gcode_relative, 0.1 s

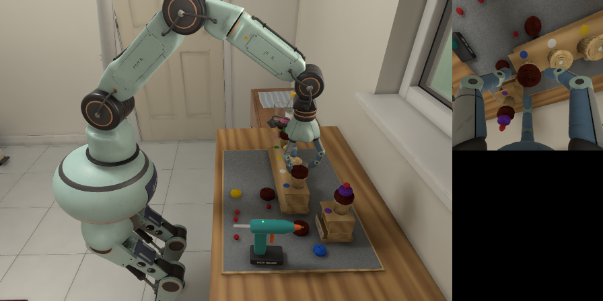R 535 -108 946, 0 0 -100, 80 60 0, 63, tips 0 -39 146, 34 20 146, -34 19 146. Base. Camera 305 -843 1487, 1 83 -56, 100 -3 -3

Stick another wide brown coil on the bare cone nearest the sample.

G91 G1 X-8.5 Y-17.2 Z2.8 A-0.2 B0.0 C-2.7 S62.8
